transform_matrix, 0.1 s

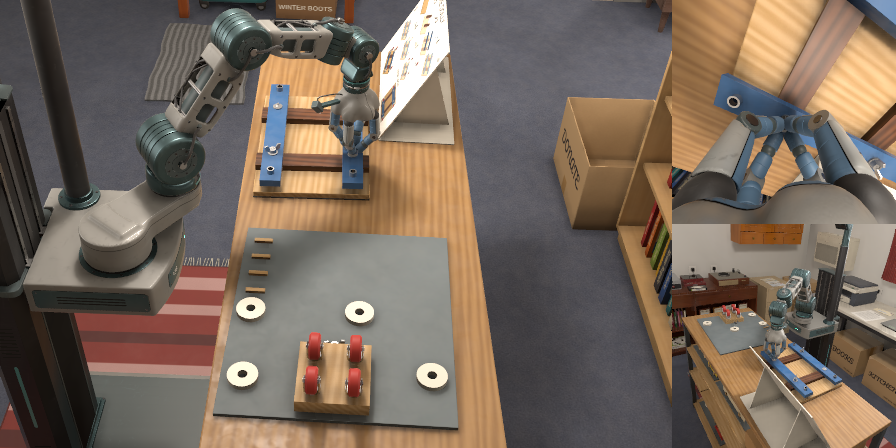R 534 372 84, 0 1 -100, 28 96 1, 6, tips 0 -11 157, 13 0 157, 0 14 157, -15 0 158. Base. Camera 514 -1280 1308, -1 75 -67, 100 3 2
matrix: -0.959 0.283 -0.001 0.534 0.283 0.959 0.006 0.372 0.003 0.005 -1.000 0.084; gripper: 0.006; thumb: 0.000 -0.011 0.157; index: 0.013 0.000 0.157; middle: 0.000 0.014 0.157; ring: -0.015 0.000 0.158
base: 0.000 0.000 0.000

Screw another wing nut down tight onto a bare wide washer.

matrix: -0.745 0.667 0.001 0.534 0.667 0.745 0.006 0.373 0.003 0.005 -1.000 0.082; gripper: 0.000; thumb: 0.000 -0.006 0.155; index: 0.010 -0.001 0.155; middle: -0.002 0.011 0.155; ring: -0.008 -0.001 0.154
